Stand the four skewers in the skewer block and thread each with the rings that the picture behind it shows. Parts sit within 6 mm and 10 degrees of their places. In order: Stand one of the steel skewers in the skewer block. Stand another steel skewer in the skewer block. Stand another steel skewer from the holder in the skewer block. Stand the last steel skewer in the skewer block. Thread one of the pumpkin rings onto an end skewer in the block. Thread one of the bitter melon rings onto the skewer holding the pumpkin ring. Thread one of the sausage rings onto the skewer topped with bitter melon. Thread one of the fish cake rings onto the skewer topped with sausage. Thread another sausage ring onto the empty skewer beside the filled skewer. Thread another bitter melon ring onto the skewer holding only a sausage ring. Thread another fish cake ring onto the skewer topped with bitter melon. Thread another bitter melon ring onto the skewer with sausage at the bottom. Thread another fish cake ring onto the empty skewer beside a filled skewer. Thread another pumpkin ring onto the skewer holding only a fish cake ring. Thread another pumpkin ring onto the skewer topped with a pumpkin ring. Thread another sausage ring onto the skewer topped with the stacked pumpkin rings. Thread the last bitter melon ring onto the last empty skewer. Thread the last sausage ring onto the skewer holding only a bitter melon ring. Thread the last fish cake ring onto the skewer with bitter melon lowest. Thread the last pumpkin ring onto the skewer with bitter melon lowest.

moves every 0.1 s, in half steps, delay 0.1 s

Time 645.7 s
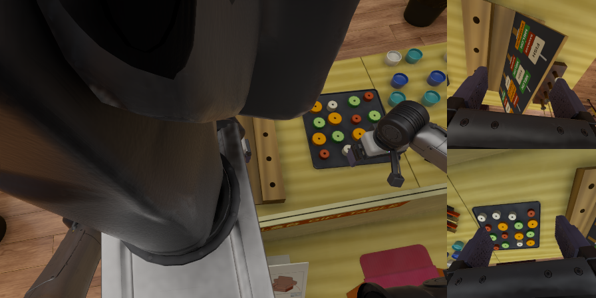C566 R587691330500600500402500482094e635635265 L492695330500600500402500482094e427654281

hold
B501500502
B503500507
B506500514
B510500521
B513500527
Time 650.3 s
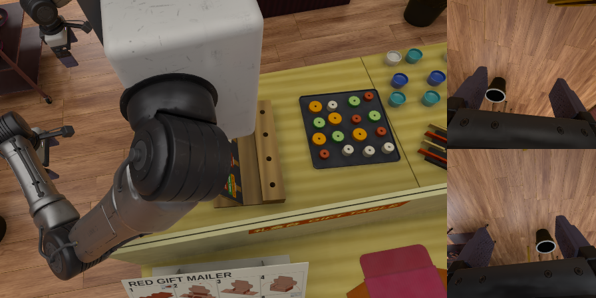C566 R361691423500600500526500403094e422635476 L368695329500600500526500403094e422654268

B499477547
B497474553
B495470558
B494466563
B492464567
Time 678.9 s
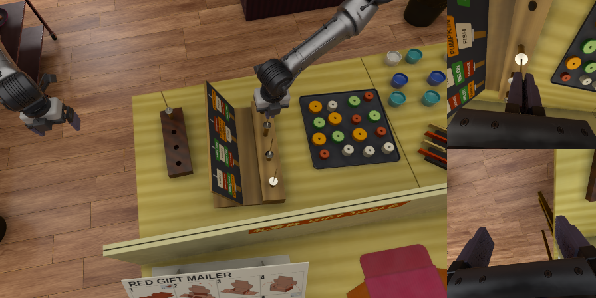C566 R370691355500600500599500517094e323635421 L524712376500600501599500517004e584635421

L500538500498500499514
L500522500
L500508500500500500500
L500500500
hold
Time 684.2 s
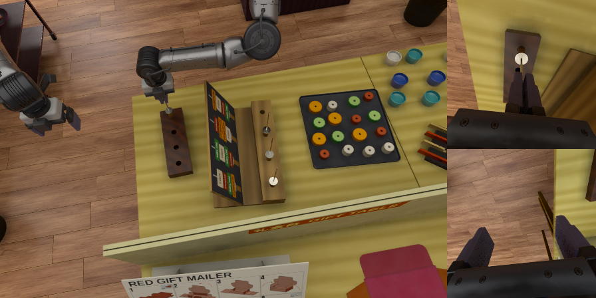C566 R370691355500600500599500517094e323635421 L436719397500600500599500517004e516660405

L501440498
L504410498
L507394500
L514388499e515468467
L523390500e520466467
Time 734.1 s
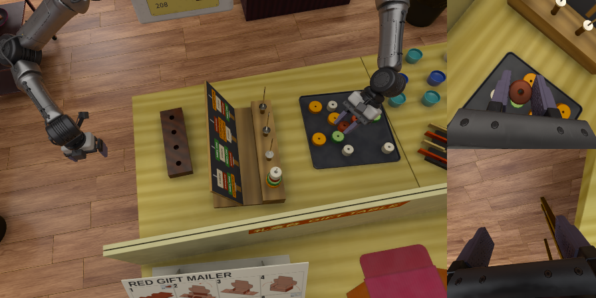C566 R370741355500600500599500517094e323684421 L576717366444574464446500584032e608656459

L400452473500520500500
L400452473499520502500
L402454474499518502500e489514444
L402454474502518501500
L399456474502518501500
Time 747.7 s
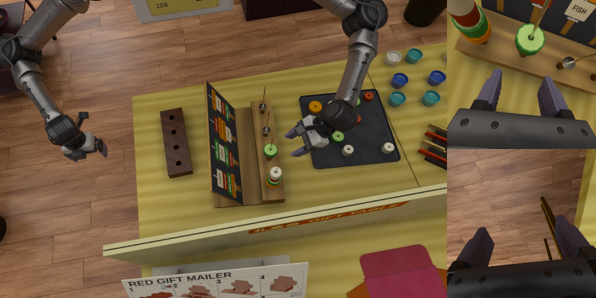C566 R370741355500600500599500517094e323684421 L549728356436575481472500596051e599675443

L611518509500474500500
L611520509500474500500
L609520509500474500500
L611520509500472500500
L611518509500472500500
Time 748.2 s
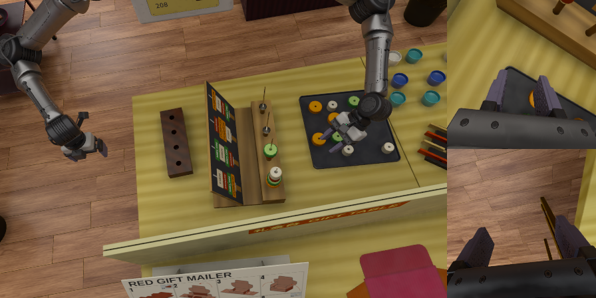C566 R370741355500600500599500517094e323684421 L579733359442574466450500586042e602671452

L611518509500472500500
L611520509500474500500
L611520509500474500500
L609520509501474498500
L609522509501474498500
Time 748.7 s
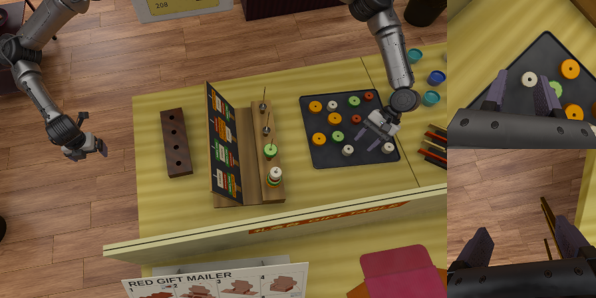C566 R370741355500600500599500517094e323684421 L609738361452574453430500571042e602673452

L605526507500476500500e487514464
L581534504500476500500e485518463
L551536500499478497500
L522526502501486498500
hold
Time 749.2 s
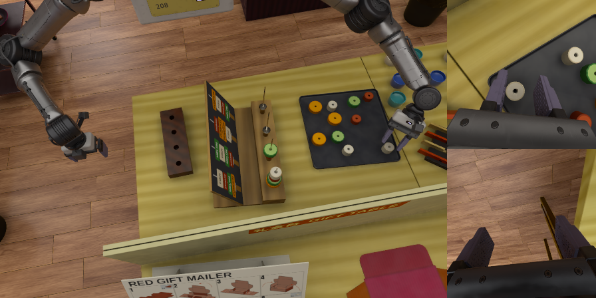C566 R370741355500600500599500517094e323684421 L631746363463574444416500554042e598678445

hold
L501500498
hold
hold
hold
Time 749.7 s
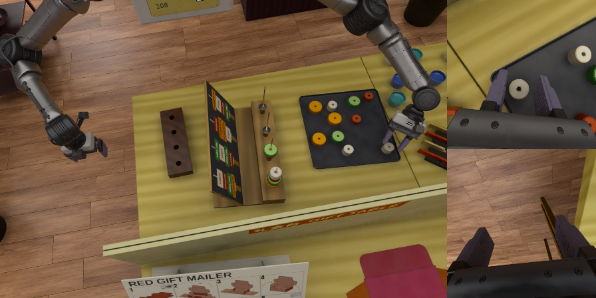C566 R370741355500600500599500517094e323684421 L631746363464575444416500554042e598678445

hold
L498516499
L498534499
L497540498
L499536497
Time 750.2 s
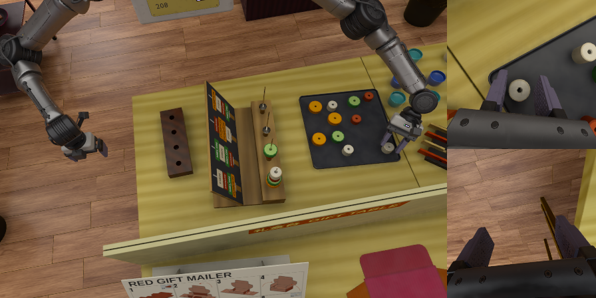C566 R370741355500600500599500517094e323684421 L631752363464574444416500554042e595681440

L503522499
hold
L502500501
L500500500500500500486
hold
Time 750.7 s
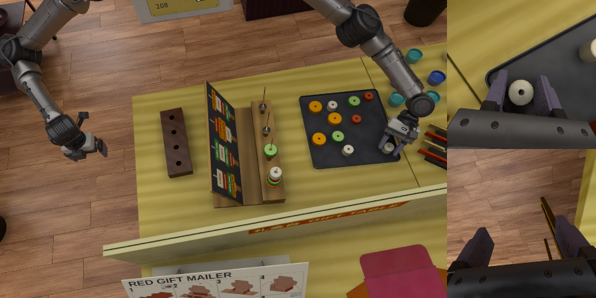C566 R370741355500600500599500517094e323684421 L631755363464574444416500554042e593683437

hold
hold
hold
hold
hold
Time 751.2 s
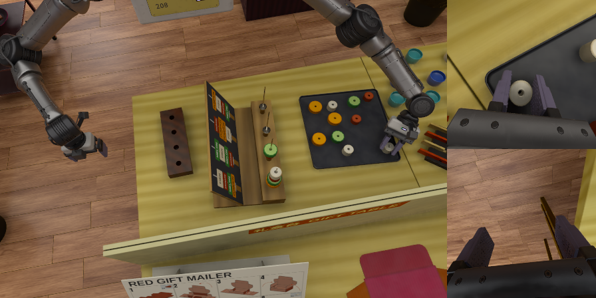C566 R370741355500600500599500517094e323684421 L631755363464574444416500554030e593683437

hold
hold
hold
L499472502500506500500
L495442501500510500500
L478420498498516499500
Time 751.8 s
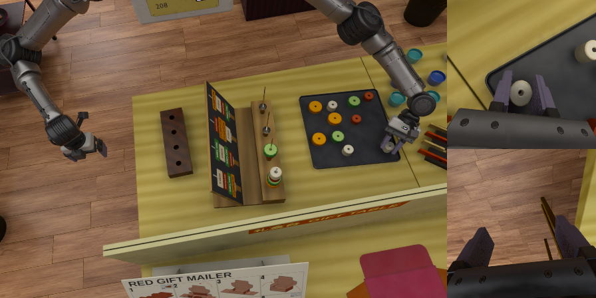C566 R370740355500600500599500517094e323684421 L630749363462574445418500557029e597680441

L449418495500520500500
L418430493500522500500
L398446490500520500500e524456542
L394452490499520502500
L395452488499520502500
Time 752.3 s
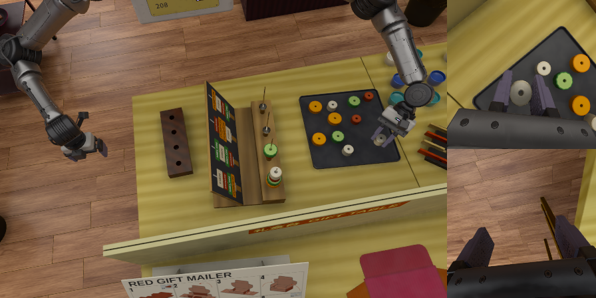C566 R370740355500600500599500517094e323684421 L609731361453575453430501571029e604668454

L395454488501520503500
L394452490501520503500
L395452488500520500500
L397452489500520500500
L397454489499520502500
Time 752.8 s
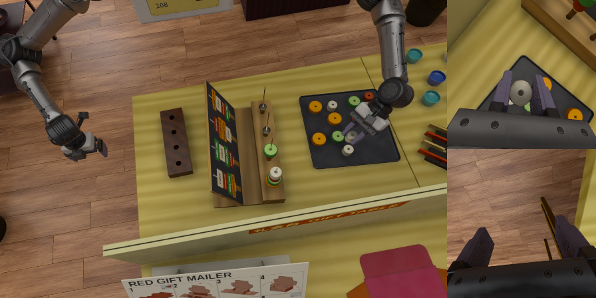C566 R370741355500600500599500517094e323684421 L581718358445575462444500583029e605664455

L397454489499520502500
L397454489500520500500
L398452488500520500500e491506460
L398452488502520501500e490506454
L397454489502520501500
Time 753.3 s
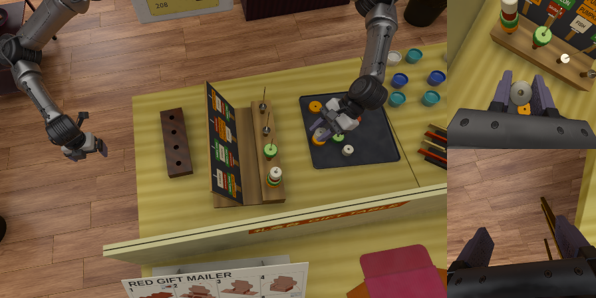C566 R370741355500600500599500517094e323684421 L553706355439575473460500592029e604665446

L395458488499518502500
L395464488499518502500
L403474491500518500500
L415488491500518500500
L445510495500512500500
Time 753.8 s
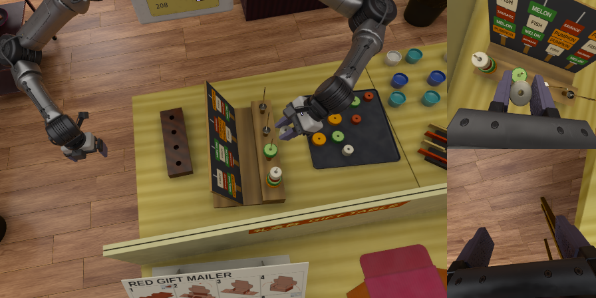C566 R370741355500600500599500517094e323684421 L526698352435575484476500597029e597670430

L473524498500506500500
L493520500
hold
L500500500
hold
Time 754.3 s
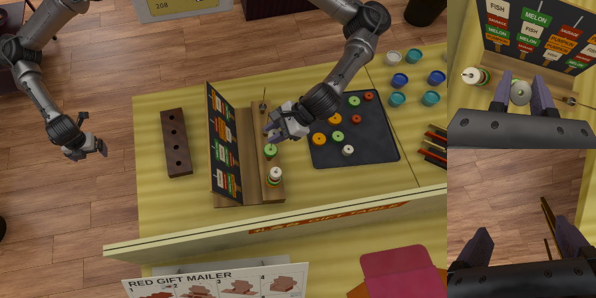C566 R370741355500600500599500517094e323684421 L523701352435575486479500598029e595673428

hold
L500504500
L498508499
L498514499
L500522500
L500534500
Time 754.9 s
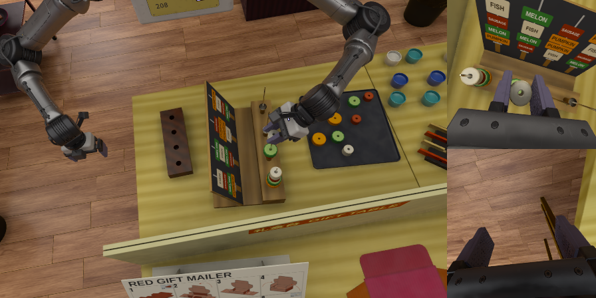C566 R370741355500600500599500517094e323684421 L523703352435575486479500598029e594674428

L500544500
L499556502
L499564502
L499560502
L499552502
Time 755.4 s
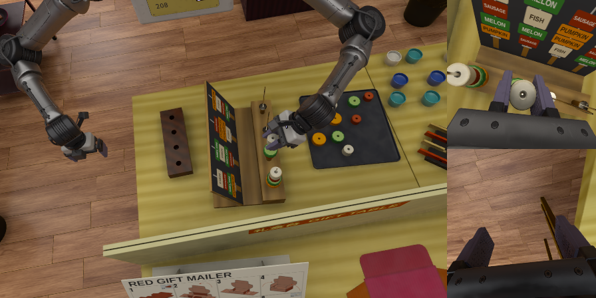C566 R370741355500600500599500517094e323684421 L523716352435574486479500598029e592679430

L500538500e495508501
L499526502500500500516
L500514500
hold
hold
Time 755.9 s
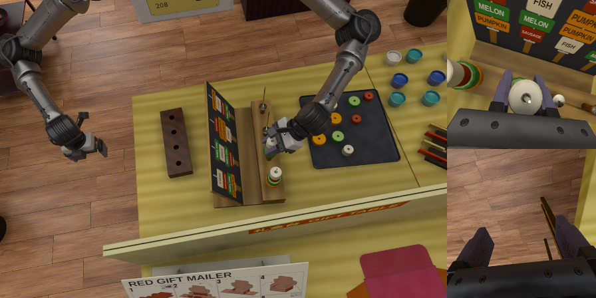C566 R370741355500600500599500517094e323684421 L523723352435574486479500598035e591681430

hold
hold
hold
hold
L500480500
L500462500
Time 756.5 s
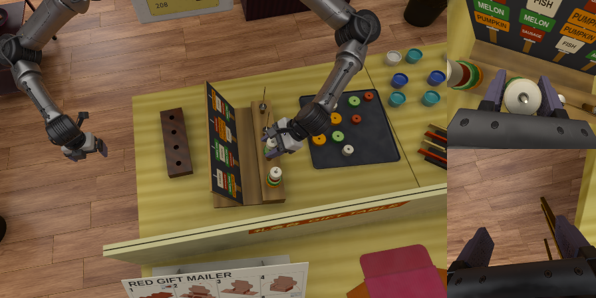C566 R370741355500600500599500517094e323684421 L522722352435574486479500598045e592680430

L501454498
L501460498
L500474500
hold
hold
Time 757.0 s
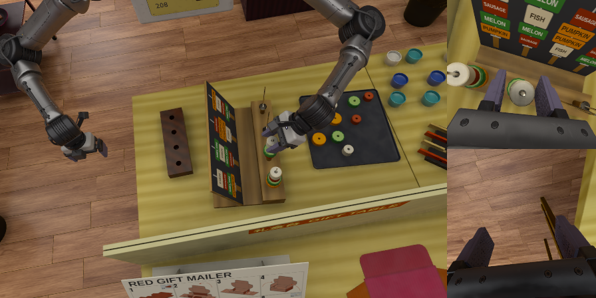C566 R370741355500600500599500517094e323684421 L523714352435574485479500598045e593677429

L499502502502500501480
hold
L500500500500500500500
hold
hold
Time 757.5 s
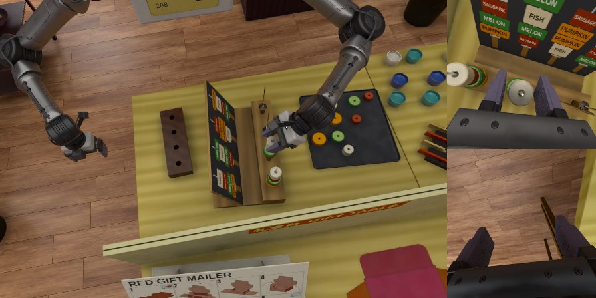C566 R370741355500600500599500517094e323684421 L523714352435574486479500598035e593677429

hold
hold
hold
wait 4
L500516500
L500530500
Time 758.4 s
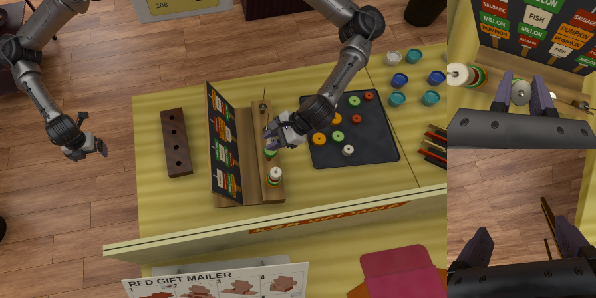C566 R370741355500600500599500517094e323684421 L523714352435574486479500598028e593678429

L499540502
L498540503
L499534502
L499526502500500500517
L499516502
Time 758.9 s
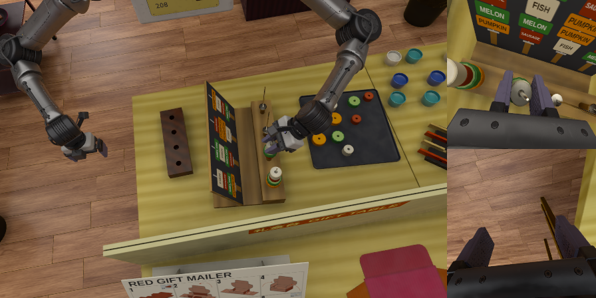C566 R370741355500600500599500517094e323684421 L523722352434574486479500598028e591681430

hold
hold
L500502500
hold
hold
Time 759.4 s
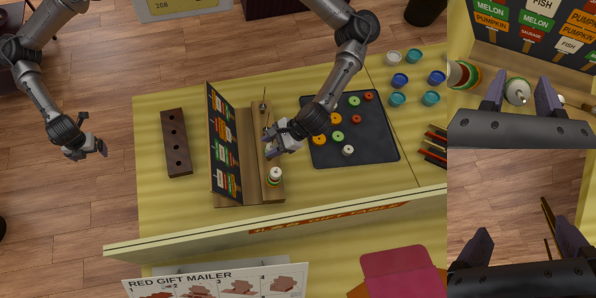C566 R370741355500600500599500517094e323684421 L522723352434574486479500598045e591681430

hold
L525498505
L552494510
L580496518
L595500524500502500500
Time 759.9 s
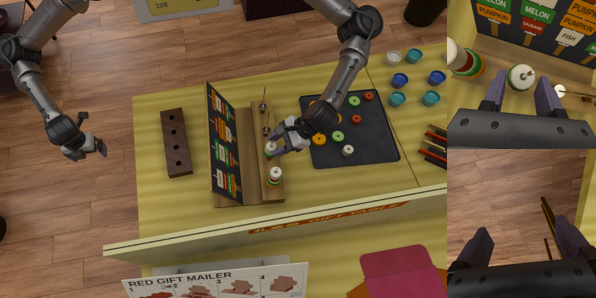C566 R370741355500600500599500517094e323684421 L533723354434574486479500598045e595679435

L594508531500514500500
L586518535500528500509
L579528536500534500500
L580534538501536498500
L580536541501538498500e503494499
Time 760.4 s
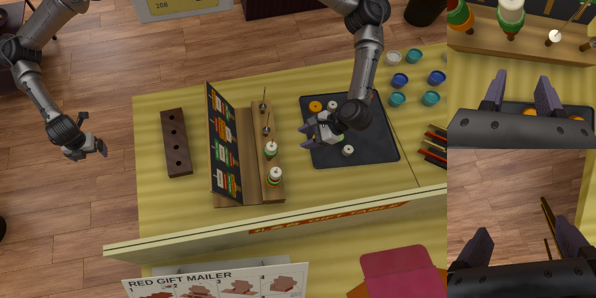C566 R370741355500600500599500517094e323684421 L556728363433574501502500600049e599675442

L581536539500538500500e502494497
L581534539500536500500
L581536539500536500500
L581540539501536498500
L578544537501534498500
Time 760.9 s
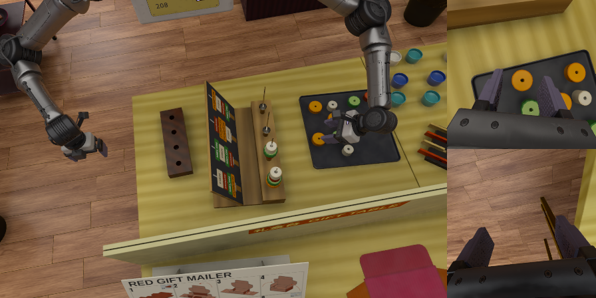C566 R370741355500600500599500517094e323684421 L579738374437574524536500593054e598675439

L560544529500532500500
L538542518498530499500
L516528508499520497500
hold
hold
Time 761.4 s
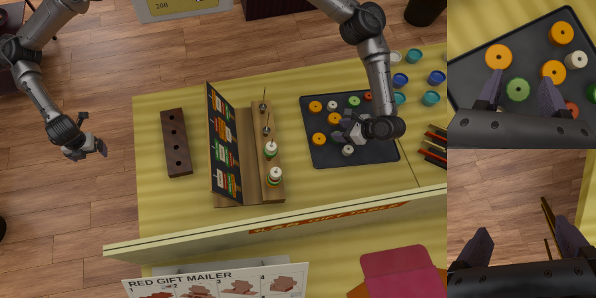C566 R370740355500600500599500517094e323684421 L588746379443574536554500584054e595678435

hold
hold
hold
hold
L500518500
L500534500500500500497
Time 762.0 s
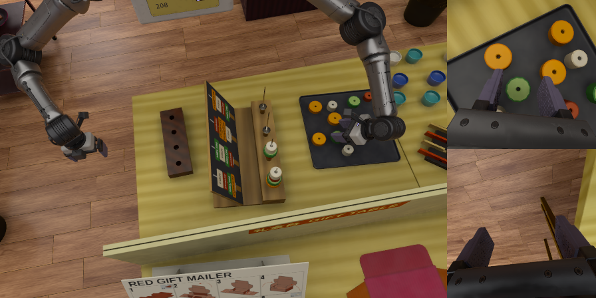C566 R370741355500600500599500517094e323684421 L588747379444575536554500584054e594679434

L497540501
L497536501
L500522500
hold
L501500498
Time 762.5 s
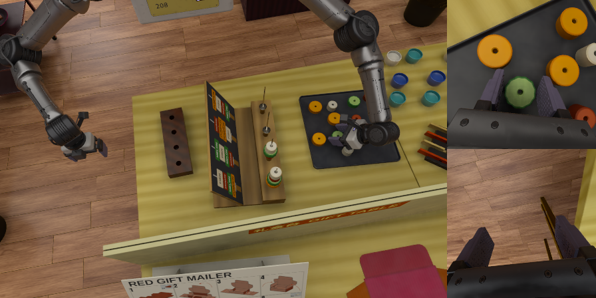C566 R370741355500600500599500517094e323684421 L588755379444574536554500584051e591683431

L500500500500500500487
hold
hold
hold
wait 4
L499474497500496500500
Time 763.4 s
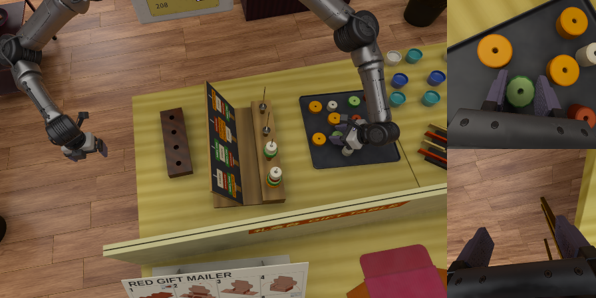C566 R370741355500600500599500517094e323684421 L588755379444574536554500584041e591683431

L498448496500492500500
L488424493500488500500
L468414488500484500500e533458534
L445418479500482500500
L429428471501484503500
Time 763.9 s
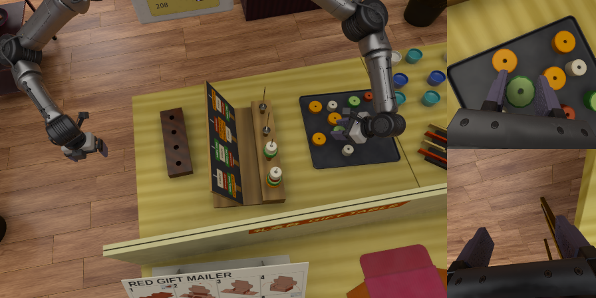C566 R370741355500600500599500517094e323684421 L583738377441575530545500589041e598674439

L421436469501484503500
L419436468499484502500
L422436467500484500500
L424436468500482500500
L422436467499482502500
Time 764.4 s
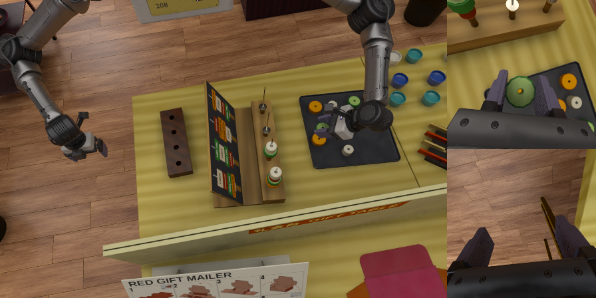C566 R370741355500600500599500517094e323684421 L562720368437575521531500595041e599671438

L421436469499484502500
L421438469500486500500e494492471
L422440467502486501500e490494466
L418444465501484503500e486498461
L416452466499484502500
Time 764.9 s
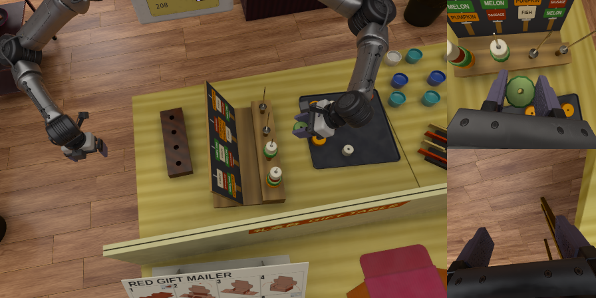C566 R370741355500600500599500517094e323684421 L540703360434574511517500599041e597670430

L421470469500484500500
L432488473500486500500
L455510482500490500500
L479522492
L495518497
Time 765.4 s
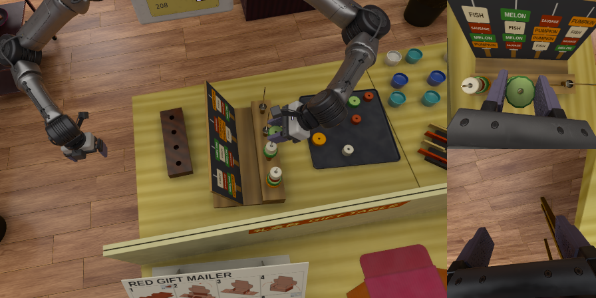C566 R370740355500600500599500517094e323684421 L523699353433575503505500600041e592673423

L500508500
hold
L500500500
hold
L500504500
L500510500
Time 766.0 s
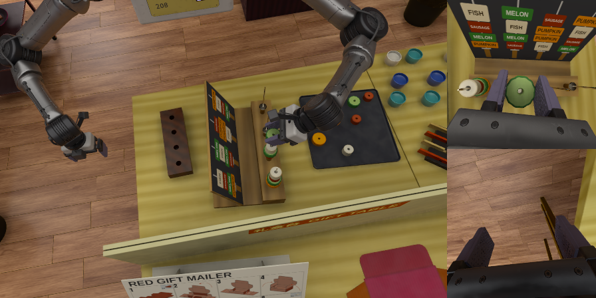C566 R370741355500600500599500517094e323684421 L523701353433575503505500600041e592673423

L500516500
L500520500
L500532500
L500546500
L499556502500500500500
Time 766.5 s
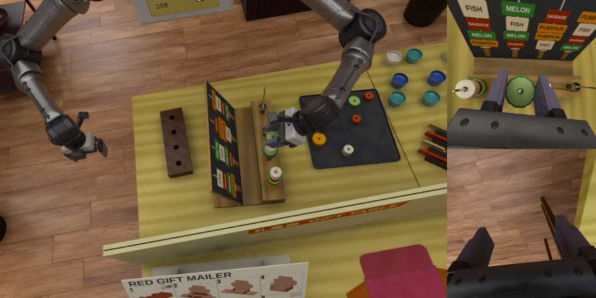C566 R370740354500600500599500517094e323684421 L523706352433574503505500600041e591676424

L498556503
L500546504
L501532503501500498515
L499520502
hold
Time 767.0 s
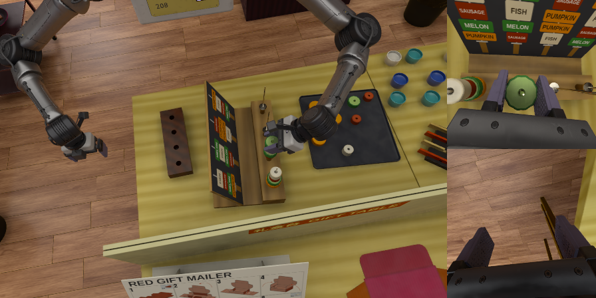C566 R370741355500600500599500517094e323684421 L523716352433574503505500600040e590679424

hold
hold
hold
hold
hold
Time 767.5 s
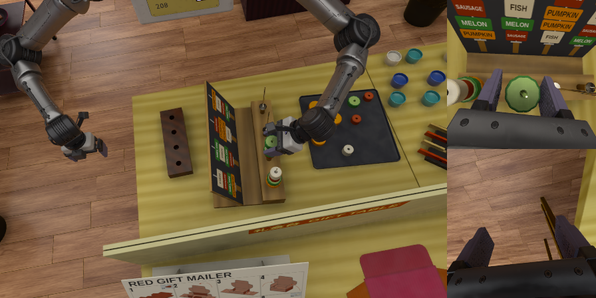C566 R370741355500600500599500517094e323684421 L523717352433574503505500600055e589680424

hold
hold
hold
hold
hold
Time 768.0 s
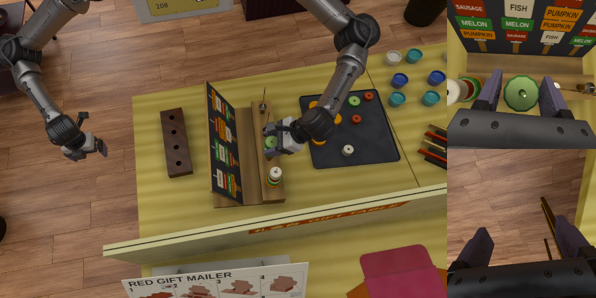C566 R370741355500600500599500517094e323684421 L523717352433574503505500600055e589680424

hold
hold
hold
hold
hold
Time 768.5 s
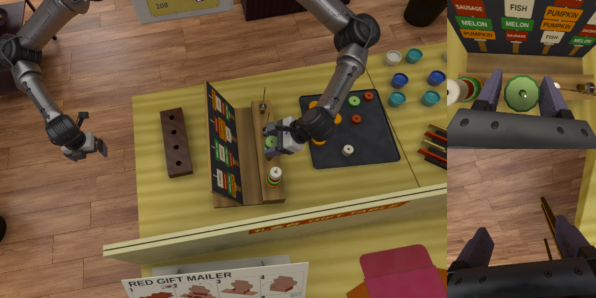C566 R370741355500600500599500517094e323684421 L523717352433574503505500600055e589680424

hold
hold
hold
hold
hold
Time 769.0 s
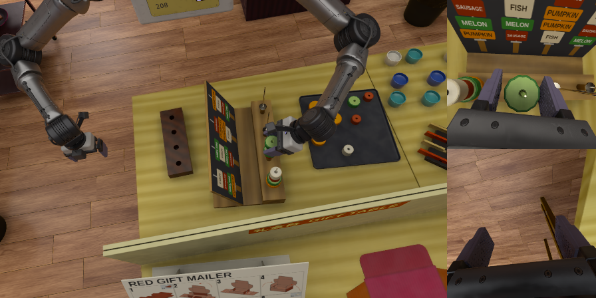C566 R370741355500600500599500517094e323684421 L523717352433574503505500600055e589680424

hold
hold
hold
hold
hold
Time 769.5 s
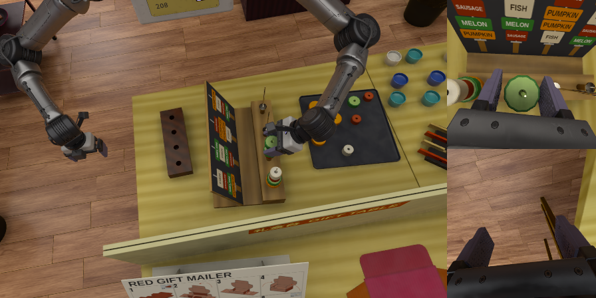C566 R370741355500600500599500517094e323684421 L523717352433574503505500600055e589680424

L500500500500500500480
hold
hold
hold
hold
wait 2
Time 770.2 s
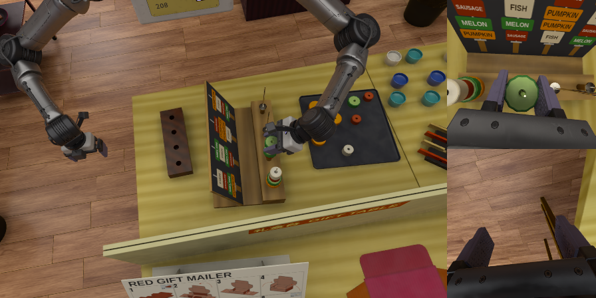C566 R370741355500600500599500517094e323684421 L523717352433574503505500600039e589680424

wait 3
L500502500
L500508500
L500516500
L499522502
L498524503500500500516
hold
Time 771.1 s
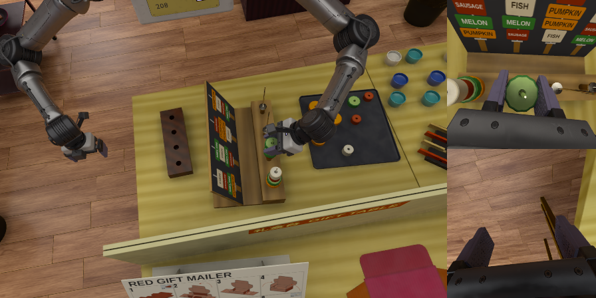C566 R370741355500600500599500517094e323684421 L523719352433574503505501600039e589681425

hold
hold
hold
hold
hold
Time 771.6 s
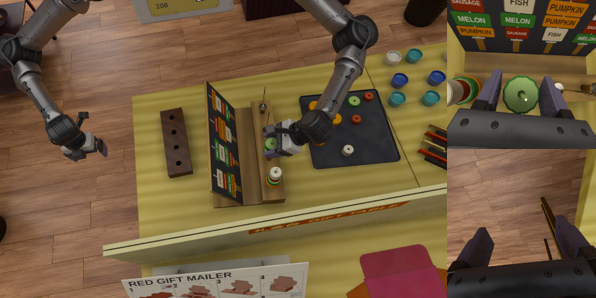C566 R370741355500600500599500517094e323684421 L523721352433574503505500600055e589681425

hold
hold
hold
hold
hold
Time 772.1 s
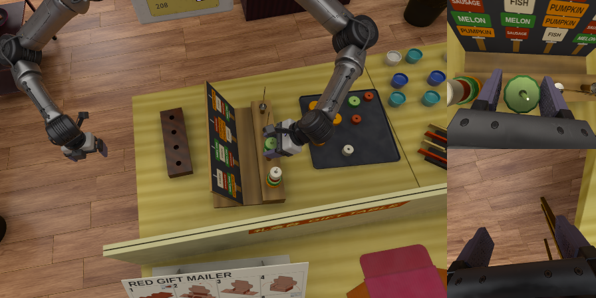C566 R370741355500600500599500517094e323684421 L523721352433574503505500600055e589681425

hold
hold
hold
hold
hold
